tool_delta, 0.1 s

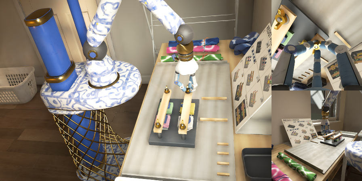R 101 716 954, 0 100 0, 100 0 -5, 15, tips 0 -17 147, 13 7 147, -12 8 147. Base. Camera 830, -11 58 81, 98 18 0

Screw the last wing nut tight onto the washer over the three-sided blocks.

R506507496500499500502t500499499i502501499m499501500 B500500500
